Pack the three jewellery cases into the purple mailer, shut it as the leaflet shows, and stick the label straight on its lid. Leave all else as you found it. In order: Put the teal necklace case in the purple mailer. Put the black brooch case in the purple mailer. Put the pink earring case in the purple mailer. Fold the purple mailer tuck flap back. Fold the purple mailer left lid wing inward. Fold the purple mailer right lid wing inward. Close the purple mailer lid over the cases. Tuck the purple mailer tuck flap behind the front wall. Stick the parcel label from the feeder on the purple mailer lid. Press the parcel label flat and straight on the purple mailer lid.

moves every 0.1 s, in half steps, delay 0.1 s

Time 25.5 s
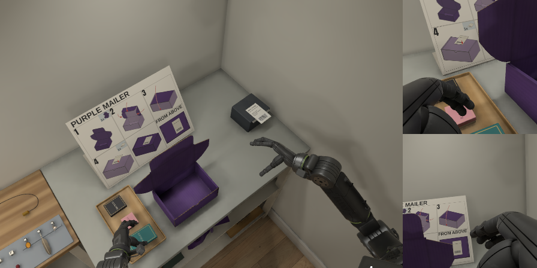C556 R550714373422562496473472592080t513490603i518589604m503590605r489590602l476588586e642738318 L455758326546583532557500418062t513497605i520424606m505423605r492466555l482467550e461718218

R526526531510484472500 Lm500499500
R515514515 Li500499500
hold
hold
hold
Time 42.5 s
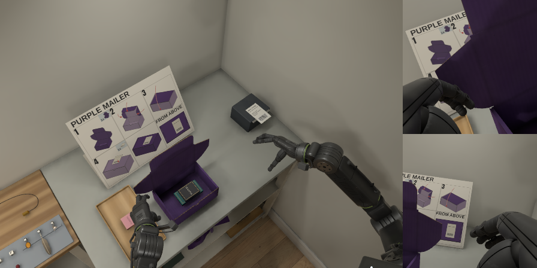C556 R555720378436577493458472586080t513490603i518589604m503590605r489590602l476588586e648730324 L463748342519589541559523423062t513498605i520423606m506423605r492466555l482467550e464724230

L396554506469500476500
L436534507479500485500
L469516504488500492500
hold
hold
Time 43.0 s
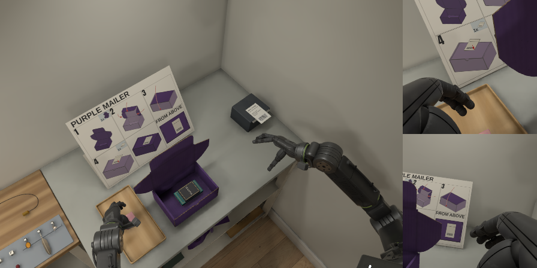C556 R555720379436577493458472586080t513490603i518589604m503590605r489590602l476588586e648730324 L444758341533591525560500420062t513498605i520423606m506423605r492466555l482467550e460717237

hold
hold
hold
hold
L503518497
L503538497500498500500
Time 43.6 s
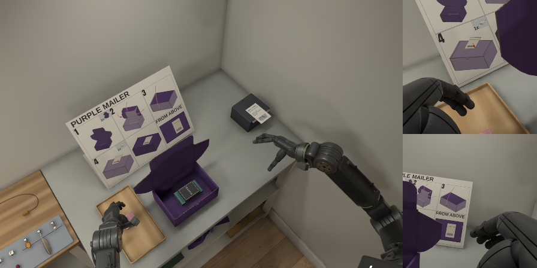C556 R555720379436577493458472586080t513490603i518589604m503590605r489590602l476588586e648730324 L444758341533591525561500421062t513498605i520423606m506423605r492466555l482467550e460717238

L503554497
L502556499
L502552499
L502546499
L501532497
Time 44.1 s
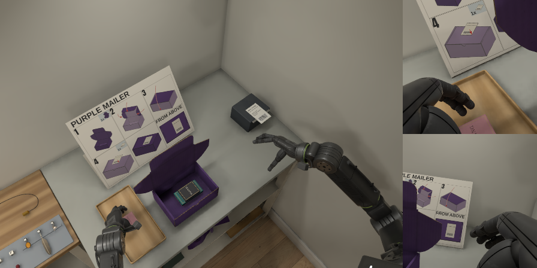C556 R555720379436577493458472586080t513490603i518589604m503590605r489590602l476588586e648730324 L444768341533591525561500421062t513498605i520423606m506423605r492466555l482467550e463720239

hold
L501506497
Lt500497500i500502500m500503500
Lt500492500i500507500m499509500
Lt500488500i500511500m499512500
